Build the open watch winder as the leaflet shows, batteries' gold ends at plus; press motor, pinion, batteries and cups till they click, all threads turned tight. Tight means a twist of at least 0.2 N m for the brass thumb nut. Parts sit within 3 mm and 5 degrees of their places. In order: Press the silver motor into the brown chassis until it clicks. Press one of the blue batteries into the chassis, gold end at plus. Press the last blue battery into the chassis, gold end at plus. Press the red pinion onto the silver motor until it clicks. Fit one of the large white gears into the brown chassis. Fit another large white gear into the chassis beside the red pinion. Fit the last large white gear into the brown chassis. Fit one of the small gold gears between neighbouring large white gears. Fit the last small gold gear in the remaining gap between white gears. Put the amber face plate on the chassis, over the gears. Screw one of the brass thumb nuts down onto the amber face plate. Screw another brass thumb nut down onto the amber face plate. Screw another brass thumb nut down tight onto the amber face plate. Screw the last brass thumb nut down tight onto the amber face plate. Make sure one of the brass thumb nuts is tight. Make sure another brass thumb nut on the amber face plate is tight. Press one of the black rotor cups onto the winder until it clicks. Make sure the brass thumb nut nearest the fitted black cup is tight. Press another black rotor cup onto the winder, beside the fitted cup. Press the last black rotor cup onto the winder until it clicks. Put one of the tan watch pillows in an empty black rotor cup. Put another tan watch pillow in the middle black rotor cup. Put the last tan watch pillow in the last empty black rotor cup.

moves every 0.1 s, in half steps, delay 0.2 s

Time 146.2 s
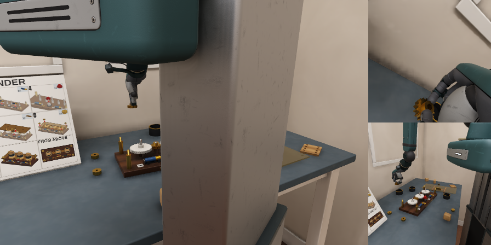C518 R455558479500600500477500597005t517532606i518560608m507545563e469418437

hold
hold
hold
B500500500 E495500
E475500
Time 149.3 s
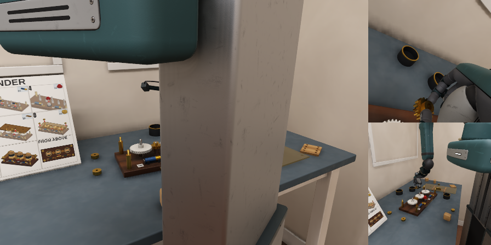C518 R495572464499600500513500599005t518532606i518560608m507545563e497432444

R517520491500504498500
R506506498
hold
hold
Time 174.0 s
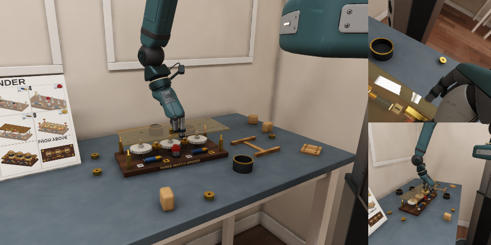C518 R495568440508593535537529412021t516522624i516571625m506545563e504430421

hold
R501498498502500501500
hold
hold
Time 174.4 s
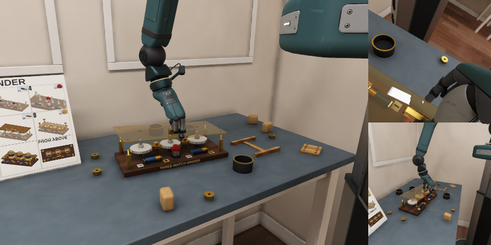C518 R494568440506594535539530413021t516522624i516571625m506545563e504430421

hold
R498500499
R498504499
R499508498502498501500
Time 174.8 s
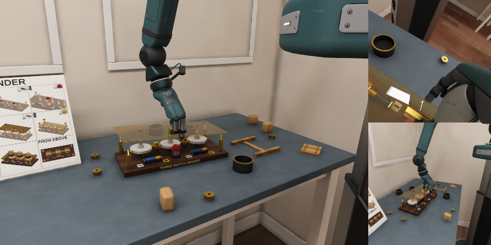C518 R495568440506593535539530413021t516522624i516571625m506545563e504430421

R499508498
R499508498
R499508498502500501500
R499508498
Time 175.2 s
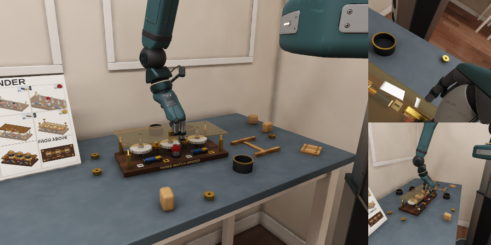C518 R494570440505594535539530413021t516522624i516571625m506545563e504432422

R498508499
R498508499
R500508500
R501508498
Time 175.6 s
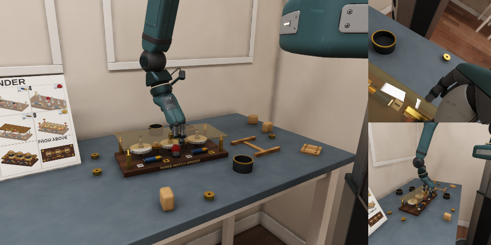C518 R494572440505593535539531413021t516522624i516571625m506545563e503434422

R499508498
R499508498
R499508498
R499508498
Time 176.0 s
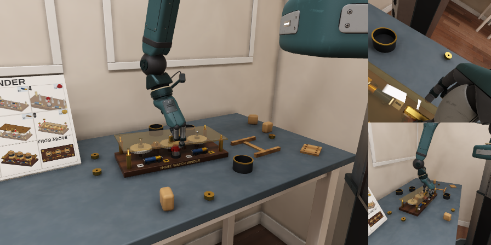C518 R494575440505593535539531413021t516522624i516571625m506545563e503436422

R499508498
hold
hold
R500498500
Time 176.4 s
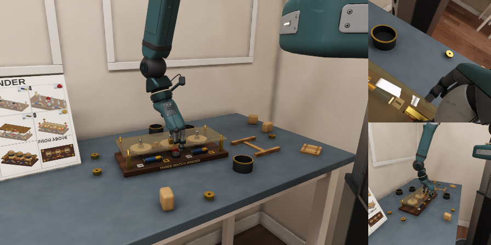C518 R494576440505593535539531413021t516521624i516571625m506545563e503437423

hold
hold
hold
R500498500t501520495i502481495
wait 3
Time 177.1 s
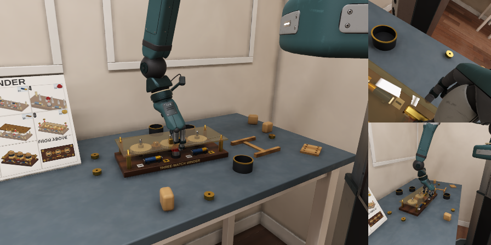C518 R495576440505593535539531413021t516521624i516571625m506545563e503437423

Rt502519495i502482495
R499502498500500500500t501509498i501491498
R499504498t500499500i500501500
R497504497t500498500i500502500
Rt500496500i500505500
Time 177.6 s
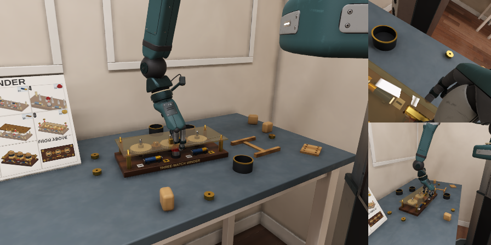C518 R495577440505594535539530413023t516520624i516572625m506545563e503438423

Rt500494500i500508500m500499503
Rt499494500m500499507
Rt499497500i499504500m500498507
Rm500500506
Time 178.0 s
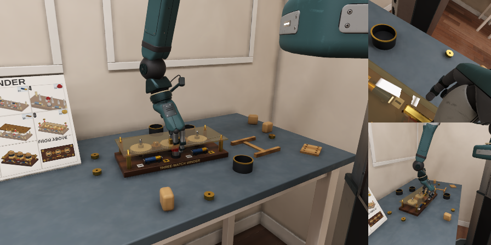C518 R494577440505593535539531413032t516514624i516579625m506544566e502438423

Rm500500505
Rm500501504
hold
hold
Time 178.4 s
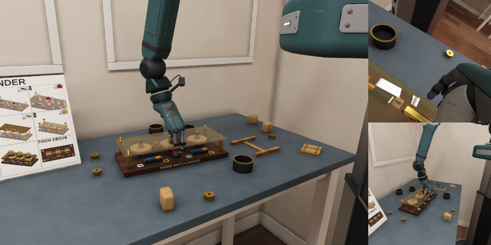C518 R494577440505593535539531413033t515514624i515580625m506543573e502438423

R500478500502504501500t500505500i500495500
R499456498506508502500
R493456496510516501500t500505500i500495500
R489466495514526502500t500504500i500495500
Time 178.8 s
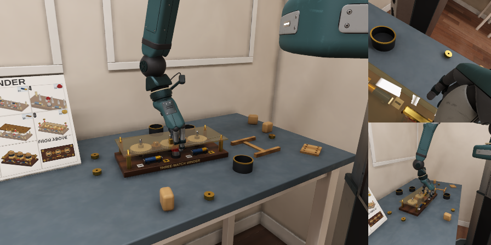C518 R494572439506593537537533413028t515517624i515577625m506544574e503433421

R487470496518530503500t500504500
R487470496517532505500t500499500i500499500
R487470496517532505500t500505499i500494499m500500499
R487470496515532506500t500502500i500499500m500500501
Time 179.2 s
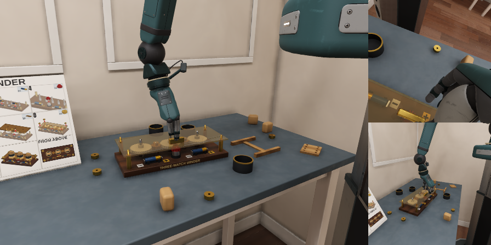C518 R492565439512588546517544412023t515520624i515573625m506544574e504426418

R487470496515534506500t500507499i500493499m500500499
R487470496515534506500t500499500i500501500m500500501
R488470497512532508500t500499500
R488470497512532508500
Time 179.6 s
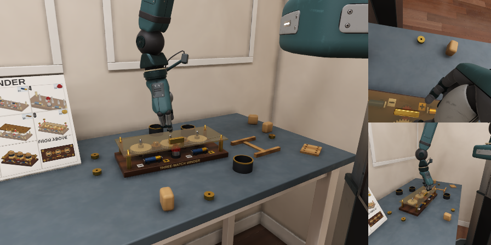C518 R489558438520583552493554416016t515525624i515568625m506544574e505419414

R487470496512534510500
R487470496510534509500
R488470499509534511500
R488470497509534511500
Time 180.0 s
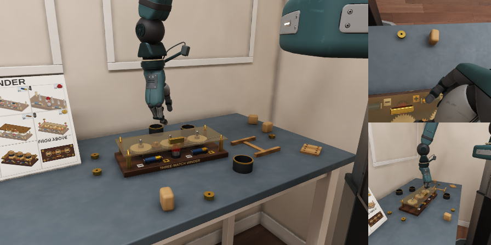C518 R486552437528580552469559426019t515523624i515571625m506544574e507412411

R488470497507534510500
R487470496507534512500
R488470499507534512500
R488470499505534512500
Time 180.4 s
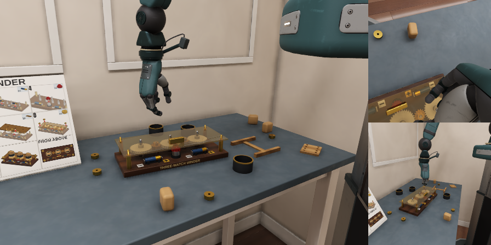C518 R484545436534580549446560441020t515523624i515571625m506544574e510406408

R488472499504534514500
R486476498504534514500
R478488504504534516500
R470502510502532515500
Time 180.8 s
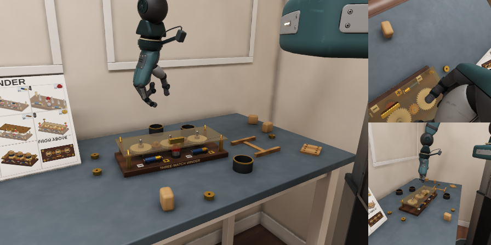C518 R481539436538582543427555459020t515523624i515571625m506544574e513401405

R459520519502532515500
R451534523502534515500
R447542524499534516500
R447542524499532516500
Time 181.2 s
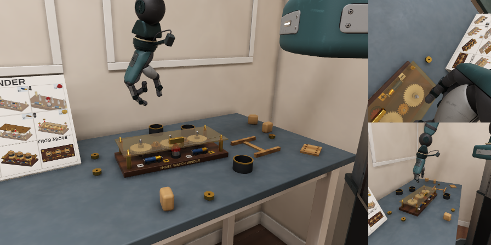C518 R473543439538586534414546480020t515523624i515571625m506544574e510405407

R445540523501532519500
R446540522500532521500
R446542522498530520500
R446542522496530520500
